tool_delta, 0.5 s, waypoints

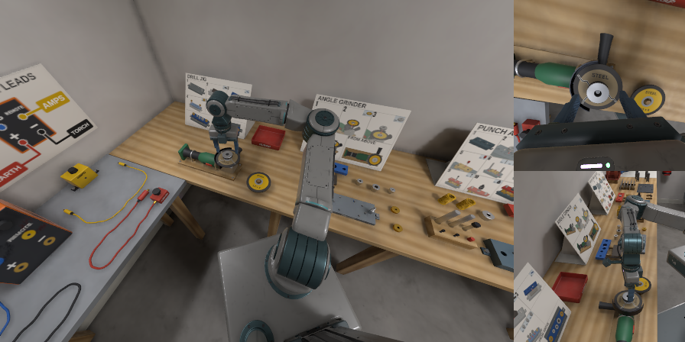R -133 549 553, 0 100 0, 100 0 -9, 74. Camera 700, 0 79 62, 100 0 0

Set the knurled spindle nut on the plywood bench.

R499496507500500500488
